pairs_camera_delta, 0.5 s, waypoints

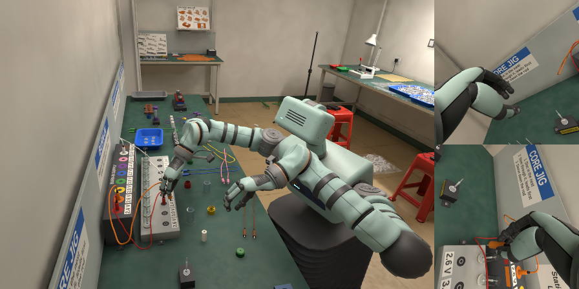R -153 149 936, -27 83 49, -48 32 -81, 5, tips 12 28 104, 20 46 105, 5 47 105. L 41 156 744, -51 80 31, 74 23 63, 21, tips 13 -22 105, 20 -56 105, 5 -56 106. Base. Camera 747, 5 -89 -45

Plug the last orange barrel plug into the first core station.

R: position x=-21 y=+58 z=+51 rotation rx=+5.1 ry=-12.4 rz=+4.8 grip=-5 thumb thumb_x=+1 thumb_y=+11 thumb_z=-3 index index_x=-1 index_y=-6 index_z=-3 middle middle_x=+0 middle_y=-5 middle_z=-3 | L: position x=+22 y=+40 z=-19 rotation rx=+1.6 ry=+12.9 rz=-14.7 thumb thumb_x=-1 thumb_y=+0 thumb_z=+0 index index_x=+0 index_y=-1 index_z=+0 middle middle_x=+0 middle_y=+0 middle_z=+0 | base forward=+0 left=+0 turn_left=+0.0
